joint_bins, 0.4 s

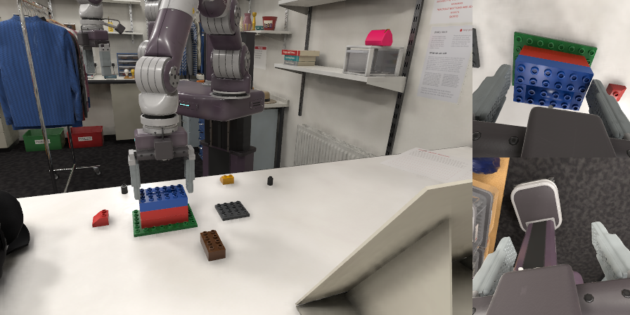R joints -4 -14 18 123 0 54 4, 306 -171 270, 0 0 -100, 0 -100 0, 94. L joints 24 41 14 86 0 38 35, 475 371 83, 0 0 -100, 86 -52 0, 94. Torso joints 846. Base. Camera 827 844 364, -73 -59 -34, -64 77 3

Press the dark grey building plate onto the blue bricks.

128 128 128 128 128 128 128 255 152 100 138 159 128 114 105 168 128 128 128 128
